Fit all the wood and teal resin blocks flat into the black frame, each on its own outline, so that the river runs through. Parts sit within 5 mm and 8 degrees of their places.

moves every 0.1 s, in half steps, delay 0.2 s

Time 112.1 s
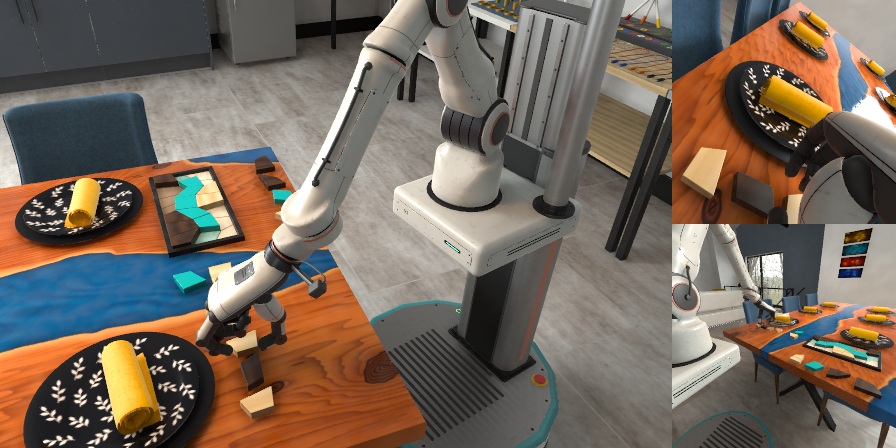C535 R463693419501600501404501473025t524534655i524599657m509562605r486558594l470556585e540552484

R506508491498496498500
hold
hold
hold
hold
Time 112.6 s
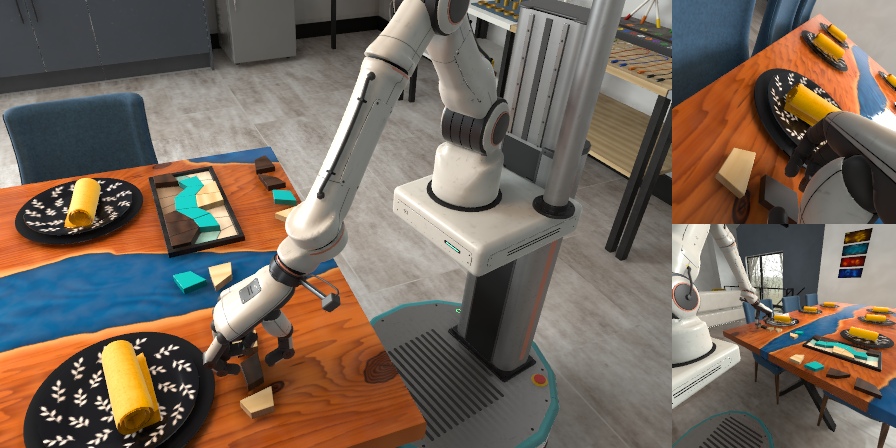C535 R465695415502600501405502468025t524534655i524599657m509562605r486558594l470556585e539553482

R499502504t500503500i500497500
R499506504t500502499i500498499
R499506504t500504499i500496498m500500498r500500498l500500498
R500504502t500501500i500499500m499500500r500499500l500499500
R502508502t500502500i501497500m500500499r500500499l500500499
R502512502t500504499i501495499m500500496r500501497l500501497
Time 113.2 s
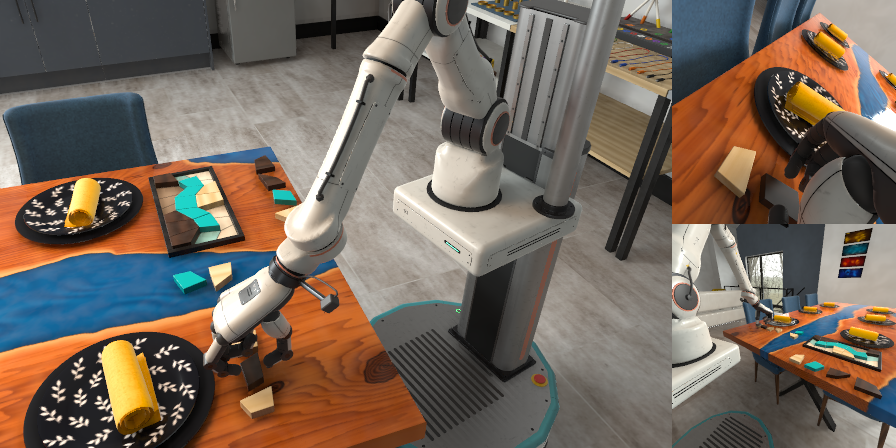C535 R465696415502600501405502468021t524537654i524596656m509562604r486558593l470556584e539554482

R502508502t500499500i500499500m500500501r500500501l500500501
R500500502t500502500i500498500m500500501r500500501l501500500
Rt500499501i499502501m500500503r499500503l500500502
Rr499500501l500500501
Rt500502500i500498500m500500501r500500501
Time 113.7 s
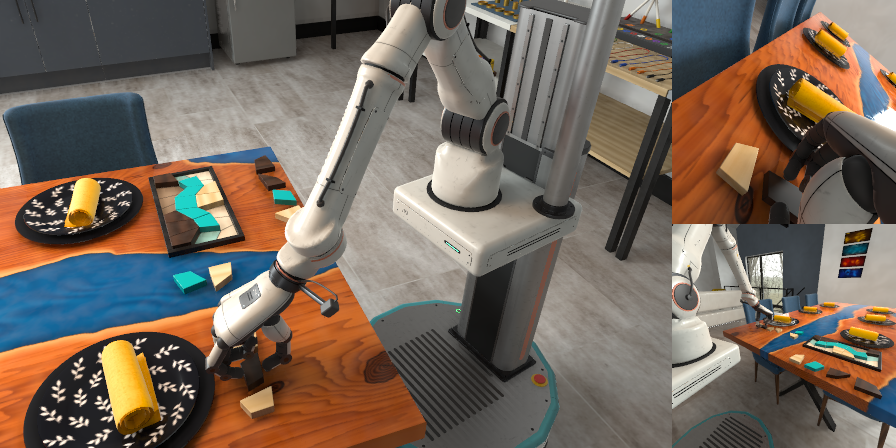C535 R465698415502600501405502468017t524539654i524593656m509562605r486557593l470556584e538555481

Rt500505500i500495500
Ri501495500
Ri501495500
Rt500499499i500499499
Rt500502498i500496498m500500497r500500497l501500498
Rt501506497i501494497m500499495r500500496l501501496
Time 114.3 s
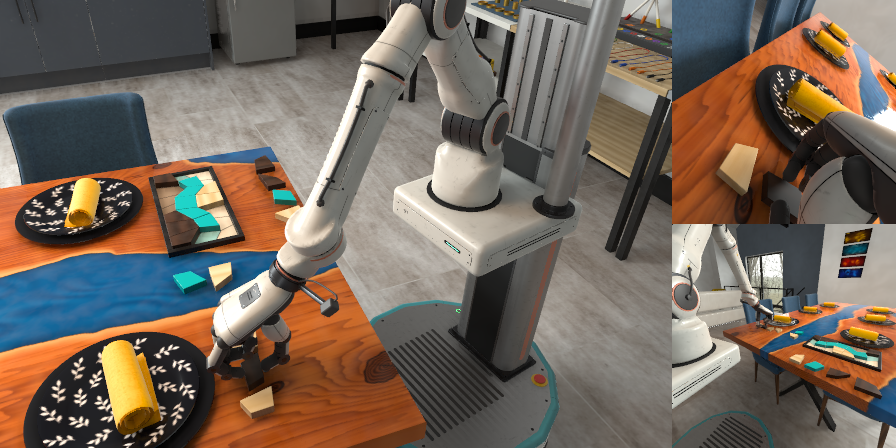C535 R465698415502600501405502468013t524542655i525591657m509562605r486557594l470555585e538554481

Ri501494497r500500496
Rt501508498i501492497m500500495r500500496l501501496
R502494502m500500495r500500496l501501497
R502486502r500500496l501501497
R500476502m500500496r500501496l500501497
